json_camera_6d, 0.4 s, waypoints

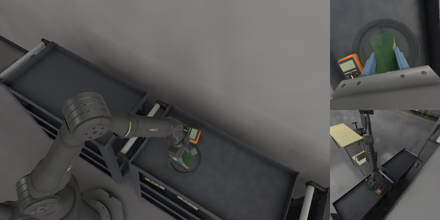R 87 214 1085, 27 65 71, -50 73 -48, 49. Camera 1102, 6 -52 -85
{"arm": {"position": [0.087, 0.214, 1.085], "rotation": [0.826, 0.226, -0.517, -0.497, 0.726, -0.476], "gripper": 0.049}}

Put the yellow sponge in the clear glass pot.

{"arm": {"position": [0.087, 0.214, 1.085], "rotation": [0.826, 0.224, -0.518, -0.495, 0.728, -0.474], "gripper": 0.078}}
